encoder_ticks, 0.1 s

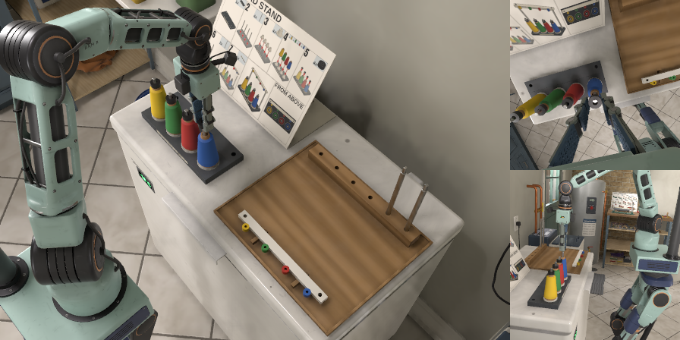R joints -50 25 -39 103 18 58 10, 474 159 199, 1 0 -100, -9 -100 0, 27. Torso joints 399. Base. Camera -35 -552 1209, 40 42 -82, 72 -70 -1
1475,2337,1609,3221,2254,2703,2159,27,399,0,0,2048

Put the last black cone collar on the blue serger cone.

1475,2339,1611,3224,2255,2698,2159,17,399,0,0,2048
